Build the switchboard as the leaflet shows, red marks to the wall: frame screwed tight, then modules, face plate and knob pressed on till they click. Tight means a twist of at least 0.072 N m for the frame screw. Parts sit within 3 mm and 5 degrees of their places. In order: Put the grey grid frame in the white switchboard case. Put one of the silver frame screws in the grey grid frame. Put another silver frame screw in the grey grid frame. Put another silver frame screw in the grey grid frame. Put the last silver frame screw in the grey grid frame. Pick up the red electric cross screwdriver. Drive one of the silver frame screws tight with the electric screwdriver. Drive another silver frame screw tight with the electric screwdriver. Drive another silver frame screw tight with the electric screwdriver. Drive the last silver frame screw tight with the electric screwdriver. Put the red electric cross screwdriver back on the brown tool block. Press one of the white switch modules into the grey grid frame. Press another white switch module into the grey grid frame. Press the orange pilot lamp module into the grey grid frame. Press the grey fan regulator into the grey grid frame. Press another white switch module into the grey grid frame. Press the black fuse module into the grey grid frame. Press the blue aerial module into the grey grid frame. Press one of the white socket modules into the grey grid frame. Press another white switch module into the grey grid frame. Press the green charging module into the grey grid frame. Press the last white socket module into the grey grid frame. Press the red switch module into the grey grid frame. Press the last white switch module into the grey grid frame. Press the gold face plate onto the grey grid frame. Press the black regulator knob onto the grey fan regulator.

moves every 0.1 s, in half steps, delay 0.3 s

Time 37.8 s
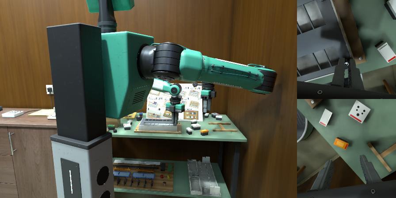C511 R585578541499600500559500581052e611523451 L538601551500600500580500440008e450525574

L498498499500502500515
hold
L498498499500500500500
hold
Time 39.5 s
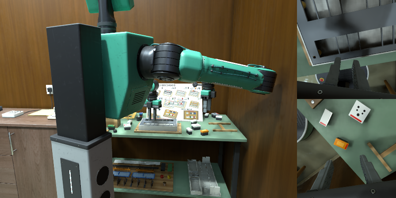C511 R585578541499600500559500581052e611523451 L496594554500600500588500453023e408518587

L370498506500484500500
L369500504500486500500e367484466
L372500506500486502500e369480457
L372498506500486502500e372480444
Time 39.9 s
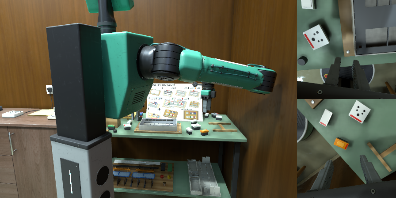C511 R585578541499600500559500581052e611523451 L469594556500600500593500463023e379517584

L372498506499486502500e367480431
L372498506498486500500e367476416
L370500506500486500500
L380508506500486502500
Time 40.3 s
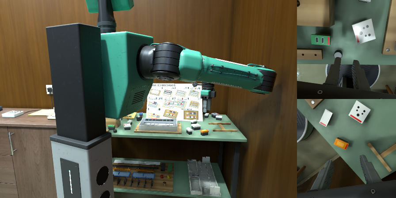C511 R585578541499600500559500581052e611523451 L442594557500600500596500472023e351513573

L396524502500488502500
L427536503500492502500
L463540500
L490530500
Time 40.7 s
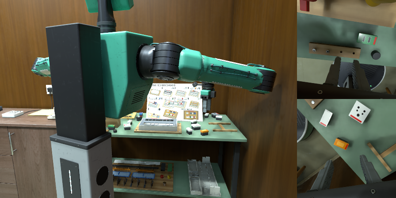C511 R585578541500600500559500581052e611523451 L417596559500600500598500482023e328509553

L498514499
hold
hold
hold
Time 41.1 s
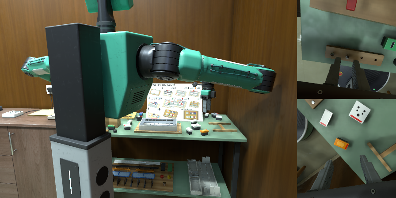C511 R585578541500600500559500581052e611523451 L410603560500600500599500485023e325509550

hold
hold
L504500499
hold
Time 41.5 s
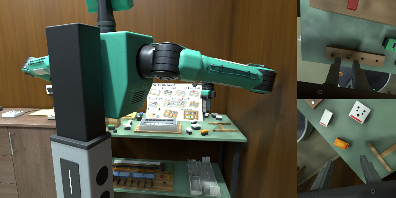C511 R585578541500600500559500581052e611523451 L409603560500600500599500485023e325509550

L501498498
hold
hold
L501516496
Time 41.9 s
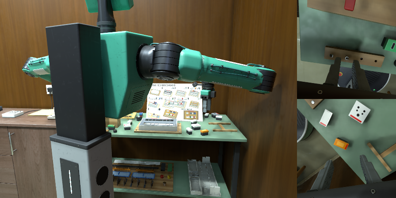C511 R585578541500600500559500581052e611523451 L410603560500600500599500485023e326510551

L503532493500498498500
L501536496
L500528498
L500516498
hold
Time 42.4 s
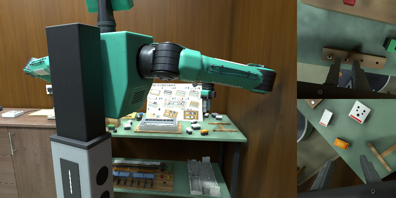C511 R585578541500600500559500581052e611523451 L410608559500600499599500485023e327511552

hold
hold
hold
L500500498500500500477
hold
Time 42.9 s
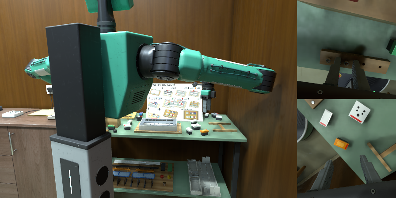C511 R585578541500600500559500581052e611523451 L410611559500600500599500485023e328512553

hold
L500498498
L500494498
L500476498
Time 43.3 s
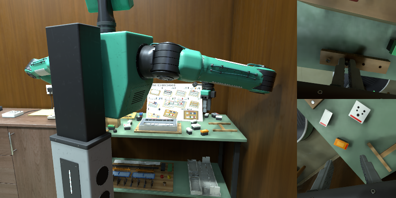C511 R585578541500600500559500581052e611523451 L410611559500600499599500485008e328512553

L506452499502500501500
L526428498
L553420498e526488533
L588444498e566500573
L615472498e604510601
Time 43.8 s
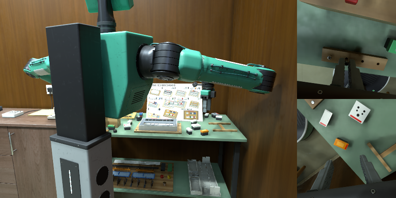C511 R585578541500600500559500581052e611523451 L411604559500600500599500485008e327510552

L628492501
L629496508
L629498517
L621498527
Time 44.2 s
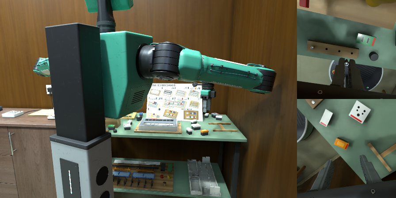C511 R585578541500600500559500581052e611523451 L430594559499600500599501485008e346512569

L617498542e613510545
L614500555e607504536
L605500570e601500528
L597498580e591502520
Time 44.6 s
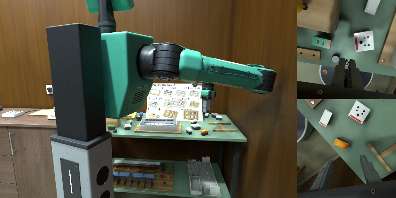C511 R585578541500600500559500581052e611523451 L456594563499600500599501485008e372515582

L587496580e577506513
R498496499 L577500574e576504509
L551512552
L528520530
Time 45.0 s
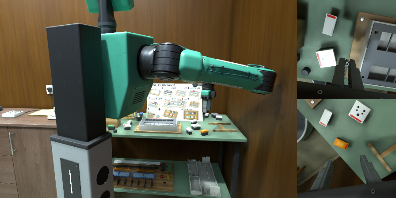C511 R585578541500600500559500581052e611523451 L479594578499600500599501485008e391516587

L507516511
L499506502
hold
hold
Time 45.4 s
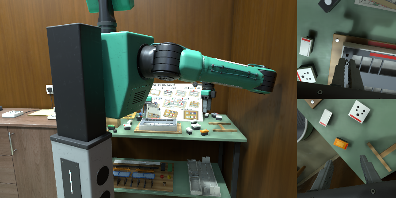C511 R585578541499600500559500581052e611523451 L489597587499600500599501485008e399517587

hold
hold
L496498499
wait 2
L498498499
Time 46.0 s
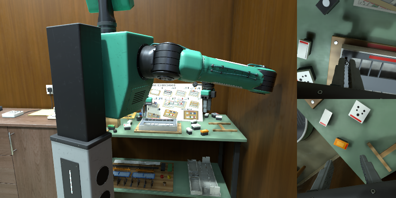C511 R585578541499600500559500581052e611523451 L489597588500600500599500485008e399517587

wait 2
L497506497
L497512497
L497514497
L500510498
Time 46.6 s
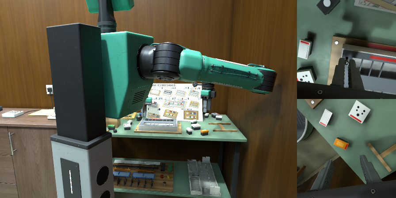C511 R585578541500600500559500581052e611523451 L488598588500600500599500485008e399518587

L500510498
L498510499
hold
hold
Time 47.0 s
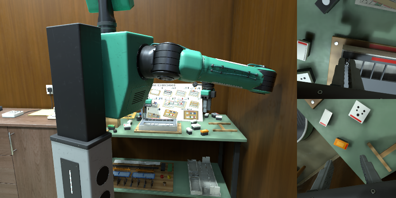C511 R585578541500600500559500581052e611523451 L488601587500600500599501485008e399519587

hold
L498500499500500500515
hold
hold
hold
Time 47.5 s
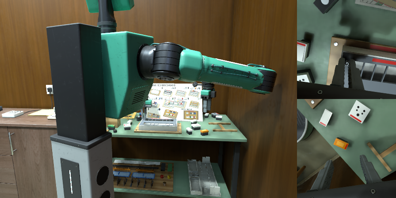C511 R585578541499600500559500581052e611523451 L488602587500600500599500485008e399520587

L499486496
L497466497
L479458482
L450468461e452480499
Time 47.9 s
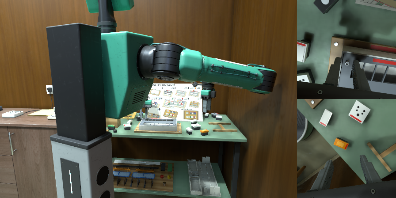C511 R585578541500600500559500581052e611523451 L488601587499600500599501485023e399519587

L423482442500500498500e431482494
L406492434
L400496431
L396500432
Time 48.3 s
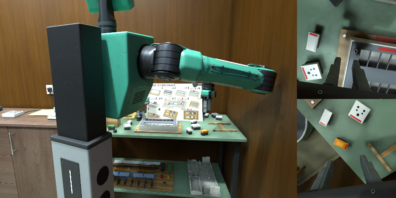C511 R585578541499600500559500581052e611523451 L479595580500600500599500485023e389515587

L393500439
L391500446
L386498453e396490453
L384498462e394484443
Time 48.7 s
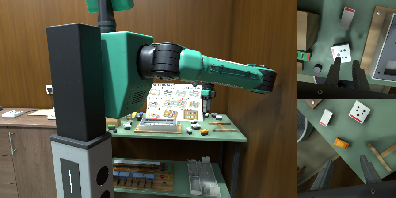C511 R585578541499600500559500581052e611523451 L458594567501600501599499485023e369515581

L381498473e385480429
L379500485e386476416
L378500496
L377498502
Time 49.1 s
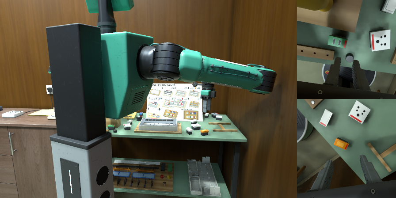C511 R585578541499600500559500581052e611523451 L434594559501600500599499485023e345512569

L388508504
L408526503
L437538503
L469538501
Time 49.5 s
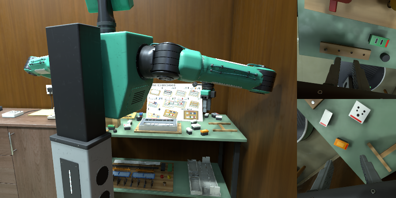C511 R585578541500600500559500581052e611523451 L409595560501600500599499485023e323507547

L490528500
L498512499
hold
L499498496
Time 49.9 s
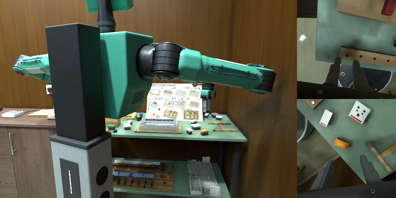C511 R585578541500600500559500581052e611523451 L401603560501600500599499485023e319507541

hold
hold
hold
L504498499
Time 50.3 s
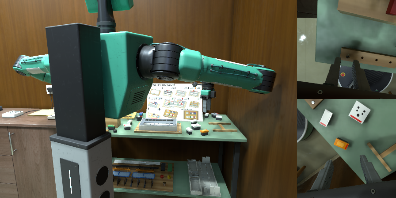C511 R585578541500600500559500581052e611523451 L401603560500600500599500485023e319507541

hold
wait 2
L501516498
L503532495
L501538496
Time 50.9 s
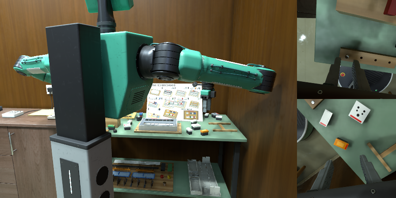C511 R585578541500600500559500581052e611523451 L401603560500600500599500485023e319507542

L500530498
L500516498
hold
hold
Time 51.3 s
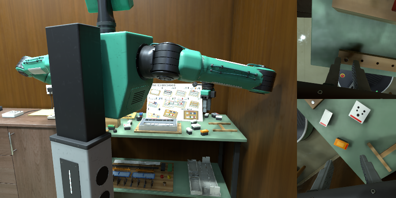C511 R585578541500600500559500581052e611523451 L402609560500600500599500485023e322509545

L500498498500500502477
hold
L500498498500500500500
L500498498
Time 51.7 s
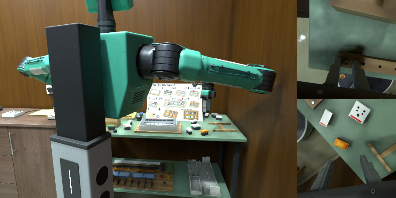C511 R585578541500600500559500581052e611523451 L402611560500600500599500485022e322509546

L500496498
L501478498
L504454499
L520430499
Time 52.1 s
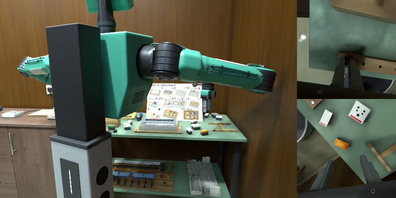C511 R585578541500600500559500581052e611523451 L402611560500600500599500485008e322509546

L545422498
L580440498
L608468497498498500500e584512603
L623488500
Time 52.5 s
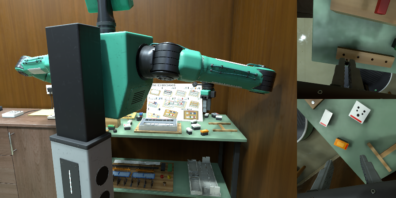C511 R585578541500600500559500581052e611523451 L408596560500600500599500485008e321507545

L627494499500498500500
L624498495
L624500493502498500500
L624500495e632518572
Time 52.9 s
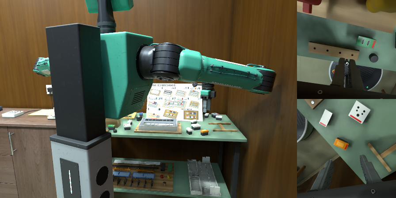C511 R585578541500600500559500581052e611523451 L430594560499600499599501487008e342511566

L625498497501498498500e635512559
L623498498
L622498496500498498500
L616498497
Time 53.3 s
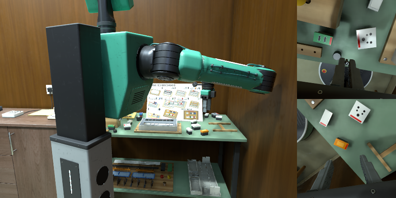C511 R585578541500600500559500581052e611523451 L456594559499600500599501488008e369515582

L600500497
L567512497e576508507
L534522498e546508502
L512516499e518508500
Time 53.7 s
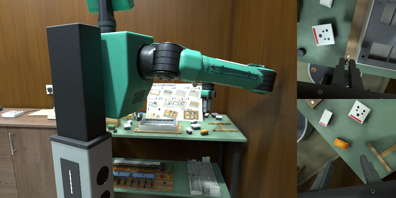C511 R585578541500600500559500581052e611523451 L480594559499600500599501489008e394519587

Le506506499
hold
hold
L498500499500498500500
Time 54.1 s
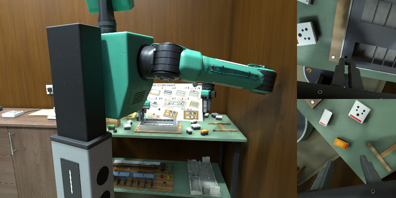C511 R585578541500600500559500581052e611523451 L485597558500600500599500489008e399520587

hold
L498502499
L496508499
L496514499
L498514499
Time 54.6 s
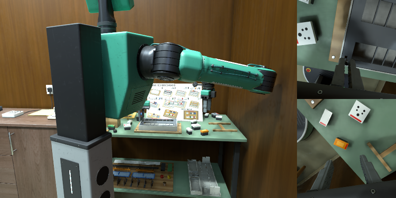C511 R585578541499600500559500581052e611523451 L485597558500600500599500490008e399520587

L498512499
L498512500
L498508500
hold
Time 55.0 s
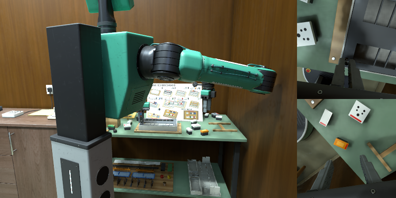C511 R585578541500600500559500581052e611523451 L485600558500600500599500490008e399522587

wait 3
L498500499
L495500497
hold
hold
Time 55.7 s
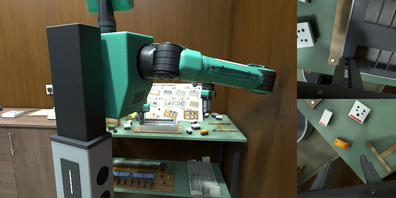C511 R585578541499600500559500581052e611523451 L485602558500600500599500490008e399522586

L498498499
hold
hold
hold
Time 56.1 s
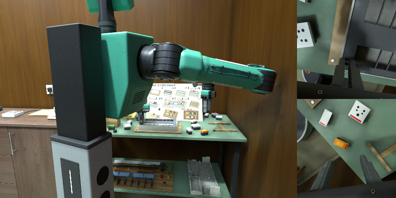C511 R585578541499600500559500581052e611523451 L484602558500600500599500490008e399522586

L498498499500500500515
hold
hold
hold
L498490499
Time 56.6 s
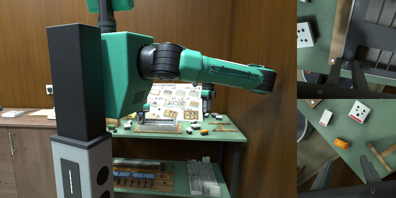C511 R585578541500600500559500581052e611523451 L484602558500600500599500490023e399522586

L498472499
L498446499
L500416500
L500396498e494444508
L498384500e495438505
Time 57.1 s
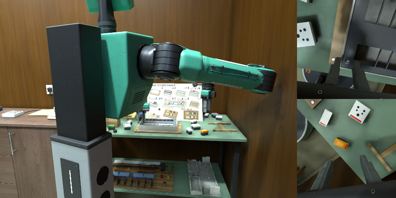C511 R585578541499600500559500581052e611523451 L484598558500600500599500490023e398520587

L498380500e495436505
L498374500500502500500e495436503
L484384504500510500539e485442497
L459394516500528500500
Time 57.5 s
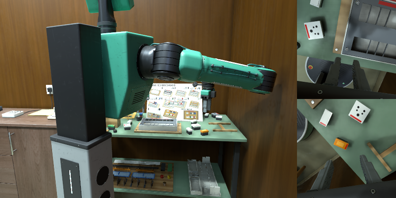C511 R585578541499600500559500581052e611523451 L484577559500600500599500490023e397507588

L428424527498544500500
L406456537498558500500
L397482541500564500500
L395492541500566500500
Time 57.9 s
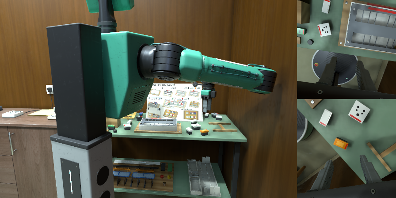C511 R585578541499600500559500581052e611523451 L479554561500600501597500476059e387497587

L395494543500568502500e391504458
L395496541500568502500e396502451
L395494541500566500500
L395494541500568500500
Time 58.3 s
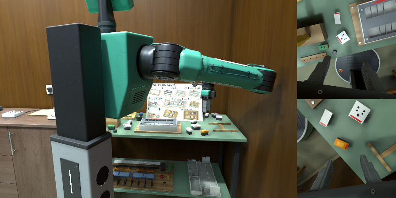C511 R585578541500600500559500581052e611523451 L458550570501600500576499436062e362498579

L395492541500568500500
L397494541500568502500
L399494540502566501500
L408494536502560500500
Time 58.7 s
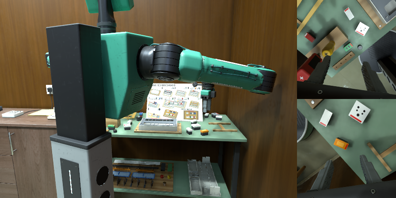C511 R585578541500600500559500581052e611523451 L436549579501600500537500407062e341500566

L423500531500550500500
L453514517500532502500
L477522507500516502500
L494516501
